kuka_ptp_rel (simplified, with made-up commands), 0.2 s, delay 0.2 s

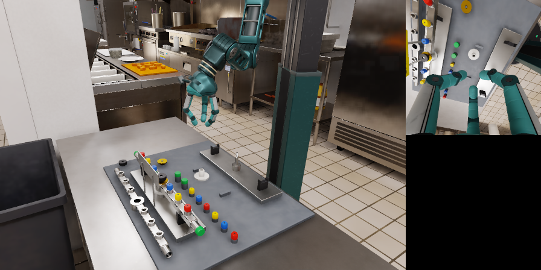R joints -62 18 94 -28 -82 -138, 333 366 233, 0 0 -100, -96 -28 0, 29, tips 0 -23 153, 20 11 152, -20 12 153. Torso joints 800. Base. Camera 396 1237 571, -7 -91 -41, -100 7 0

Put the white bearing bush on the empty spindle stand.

PTP_REL {A1 -0.07, A2 0.04, A3 -0.03, A4 -0.03, A5 -0.05, A6 0.05}
GRIP(29.9)
SET_torso({t1 -18.8})
